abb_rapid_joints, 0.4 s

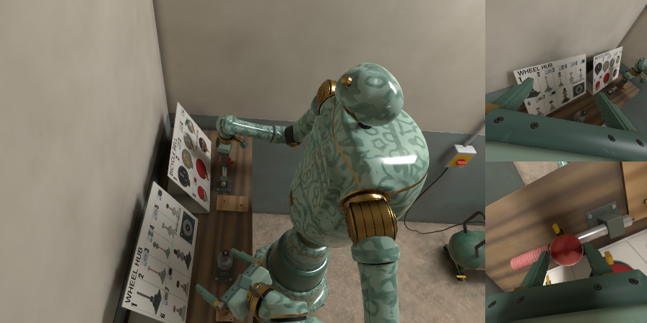R joints 10 17 -2 97 68 -133 63, 390 -321 90, 0 1 -100, 17 98 1, 61. L joints -17 56 39 131 -105 73 -40, 385 333 433, 68 -58 -44, -65 -76 1, 110. Torso joints 509. Base. Camera 383 608 1177, -5 -64 -76, -100 -1 8
T_ROB_R: MoveAbsJ [10.3,17.4,-1.7,97.3,67.5,-132.7,62.9], vmax, fine, tool0;
T_ROB_R: g_MoveTo 61.4;
T_ROB_L: MoveAbsJ [-17.4,55.8,38.9,131.3,-105.2,72.7,-40.3], vmax, fine, tool0;
T_ROB_L: g_MoveTo 110.0;
Set_torso [508.6];
Set_base [0.0,0.0,0.0];

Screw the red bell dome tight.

T_ROB_R: MoveAbsJ [11.6,27.0,-11.4,97.1,73.8,-125.6,14.9], vmax, fine, tool0;
T_ROB_L: MoveAbsJ [-17.5,55.7,38.9,131.3,-105.3,72.7,-40.3], vmax, fine, tool0;
